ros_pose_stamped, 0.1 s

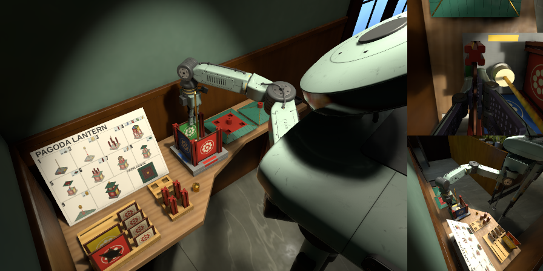R 799 -178 155, 0 0 -100, -99 13 0, 3. Base. Camera 56 422 889, 56 -50 -66, -69 -73 -4
pose: {position: {x: 0.7994, y: -0.1780, z: 0.1553}, orientation: {x: -0.659, y: 0.752, z: -0.002, w: 0.000}}
gripper: {position: 0.0029}
base: {forward: 0.0000, left: 0.0000, turn_left: 0.000}

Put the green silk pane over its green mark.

pose: {position: {x: 0.7996, y: -0.1778, z: 0.1545}, orientation: {x: -0.659, y: 0.752, z: -0.002, w: 0.000}}
gripper: {position: 0.0139}
base: {forward: -0.0002, left: 0.0000, turn_left: 0.000}
